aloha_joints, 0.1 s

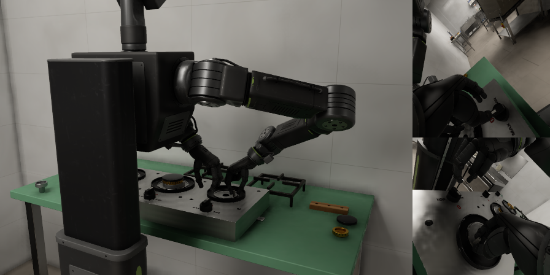R joints 70 63 -105 115 114 -49 -77, 322 -164 80, -9 7 -99, -34 94 10, 7, tips 12 29 105, 20 51 106, 5 46 104, -8 35 51, -18 34 46. L joints 76 3 -111 131 35 -59 55, 188 -134 137, 0 -1 -100, -5 100 -1, 24, tips 13 -21 104, 20 -57 106, 5 -58 106, -8 -34 55, -18 -33 50. Torso joints 783. Base. Camera -734 -637 521, 86 47 -22, 48 -88 -1
[1.326, 0.046, -1.937, 2.279, 0.611, -1.028, 0.961, 0.30, 0.013, -0.021, 0.104, 0.020, -0.057, 0.106, 0.005, -0.058, 0.106, -0.008, -0.034, 0.055, -0.018, -0.033, 0.050, 1.228, 1.092, -1.839, 2.005, 1.988, -0.848, -1.349, 0.08, 0.012, 0.029, 0.105, 0.020, 0.051, 0.106, 0.005, 0.046, 0.104, -0.008, 0.035, 0.051, -0.018, 0.034, 0.046, 0.783, 0.000, 0.000, 0.000]

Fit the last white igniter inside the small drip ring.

[1.326, 0.046, -1.937, 2.278, 0.611, -1.028, 0.961, 0.30, 0.013, -0.021, 0.104, 0.020, -0.058, 0.106, 0.005, -0.058, 0.106, -0.008, -0.034, 0.055, -0.018, -0.033, 0.050, 1.228, 1.092, -1.839, 2.005, 1.989, -0.848, -1.349, 0.22, 0.012, 0.025, 0.105, 0.020, 0.056, 0.104, 0.005, 0.057, 0.105, -0.008, 0.035, 0.053, -0.018, 0.033, 0.047, 0.783, 0.000, 0.000, 0.000]
